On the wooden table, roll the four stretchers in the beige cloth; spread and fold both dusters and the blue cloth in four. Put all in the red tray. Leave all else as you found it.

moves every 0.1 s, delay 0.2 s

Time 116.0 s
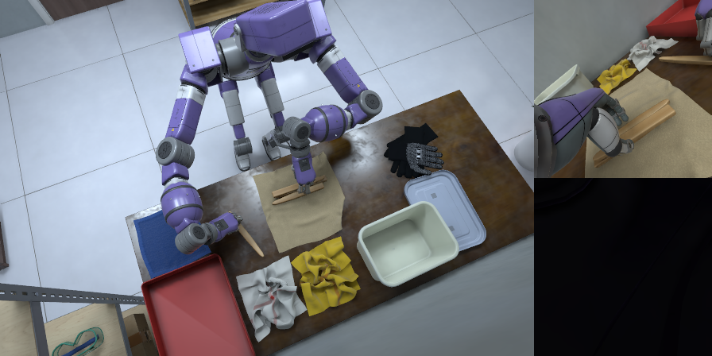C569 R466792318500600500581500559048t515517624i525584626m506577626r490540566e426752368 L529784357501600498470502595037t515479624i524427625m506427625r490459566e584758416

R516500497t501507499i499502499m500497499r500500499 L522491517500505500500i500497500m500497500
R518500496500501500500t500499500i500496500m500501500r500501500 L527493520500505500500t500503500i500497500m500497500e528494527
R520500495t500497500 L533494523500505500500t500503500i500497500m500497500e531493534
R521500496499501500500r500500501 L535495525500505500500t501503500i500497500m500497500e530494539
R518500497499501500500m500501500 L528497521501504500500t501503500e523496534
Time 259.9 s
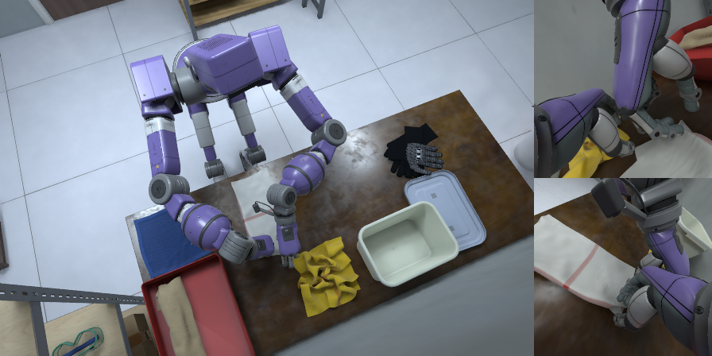C569 R490787299476597492592526530020t515530624i524565625m506566625r490540566e427749338 L514788294506597476478525594041t515481625i523425625m506425625r490460566e550762388

R501511501500500500500t500502500i500499500m500498500r500500501 L501511498
R501510500t500496502i500500501m500501501 L500510499
R501508500t500502500i500499500m500499499 L500508499
R500506500t500498500m500501500 L500506500
Rt500498500
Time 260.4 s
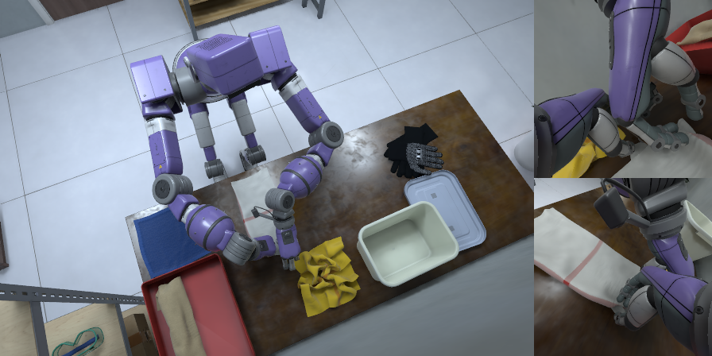C569 R491792299475596492591526531018t515531624i524564625m506564625r490540566e427752338 L515793292507597475476526594041t515481625i523425625m506426625r490460566e549765389

Rm500501501 L500501500
Ri500500501
R500501500
hold
hold
hold
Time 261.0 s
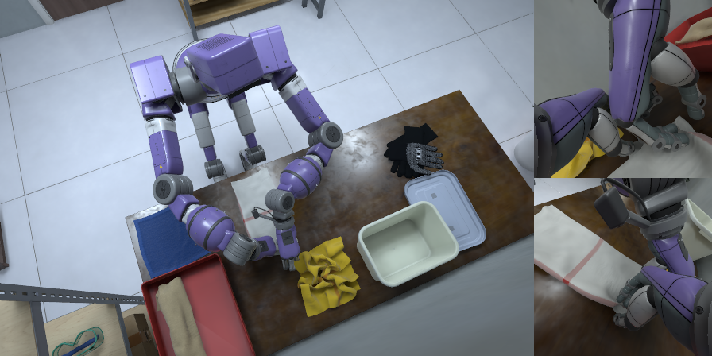C569 R491793299475596492591526531020t515529624i524564626m506564625r490540566e427752339 L515794292507597475476526594040t515481625i523425625m506426625r490460566e549765389

Lt501500499
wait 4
Lt500500501
L500501500
hold
R500501500 L500503500
hold
R500500500 L500500500
Lt500501500
hold
hold
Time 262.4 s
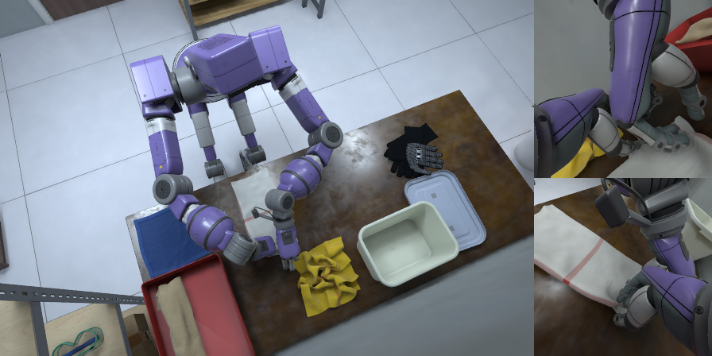C569 R491793299475596492591526531020t515529624i524564626m506564625r490540566e427752339 L515794292507597475476525594040t515480624i523425625m506426625r490460566e549765389

hold
hold
L500501500
hold
L501502500t500501500
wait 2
L500502500
Lt499502500
hold
R500501499
hold
R500501500
R500501500
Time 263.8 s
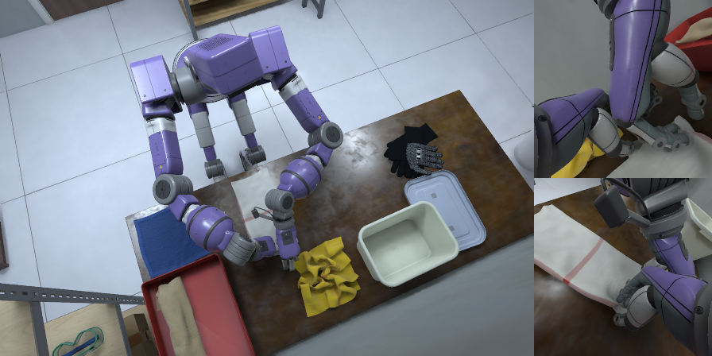C569 R491794299475596492591526531020t515529624i524564626m506564625r490540566e427752339 L515794293507597475476526594039t515480624i523425625m506426625r490460566e549765389

hold
R500501500 Lt500503501
R499501499
R496502498
R495501497
R495501497
R495501497
